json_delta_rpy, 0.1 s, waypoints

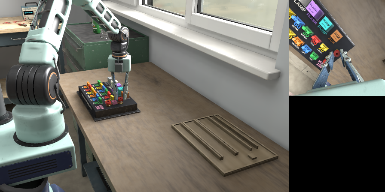R 412 383 87, -1 0 -100, 90 -45 0, 25. Base. Camera -15 -785 645, 39 82 -41, 91 -42 0

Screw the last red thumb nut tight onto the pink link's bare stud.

{"arm": {"position": {"x": -0.1, "y": -0.1, "z": -0.3}, "rotation": {"roll": 0.0, "pitch": 0.1, "yaw": 15.7}, "grip": 0.23}, "base": {"forward": 0.0, "left": 0.4, "turn_left": 0.0}}
